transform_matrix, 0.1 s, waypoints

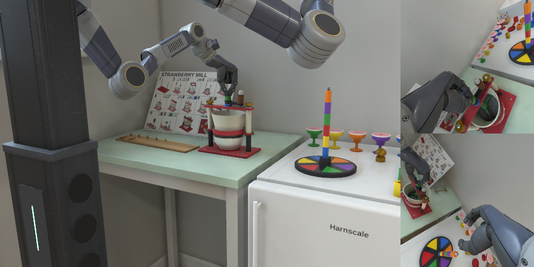R 545 -341 1204, 0 0 -100, 91 42 0, 40, tips 15 19 124, 24 75 125, 7 74 125, -10 40 66, -21 39 59. L 568 -51 1065, 5 -3 -100, -86 51 -6, 0, tips 15 -40 124, 21 -52 124, 4 -51 123, -10 -40 66, -22 -39 59. Base. Camera -564 -655 1218, 82 53 -23, 53 -85 -3
right matrix: -0.421 0.907 0.003 0.545 0.907 0.420 0.004 -0.341 0.002 0.005 -1.000 1.204; gripper: 0.040; thumb: 0.015 0.019 0.124; index: 0.024 0.075 0.125; middle: 0.007 0.074 0.125; ring: -0.010 0.040 0.066; little: -0.021 0.039 0.059
left matrix: -0.516 -0.855 0.049 0.568 -0.857 0.515 -0.032 -0.051 0.002 -0.058 -0.998 1.065; gripper: 0.000; thumb: 0.015 -0.040 0.124; index: 0.021 -0.052 0.124; middle: 0.004 -0.051 0.123; ring: -0.010 -0.040 0.066; little: -0.022 -0.039 0.059
base: 0.000 0.000 0.000

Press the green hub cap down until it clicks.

right matrix: -0.421 0.907 0.002 0.546 0.907 0.420 0.004 -0.341 0.003 0.004 -1.000 1.204; index: 0.024 0.074 0.125; middle: 0.006 0.075 0.125; ring: -0.010 0.041 0.066
left matrix: -0.516 -0.856 0.033 0.564 -0.856 0.516 -0.026 -0.047 0.006 -0.042 -0.999 1.040; thumb: 0.015 -0.043 0.123; index: 0.021 -0.051 0.123; middle: 0.004 -0.056 0.125; ring: -0.010 -0.040 0.065
base: 0.000 0.000 -0.001
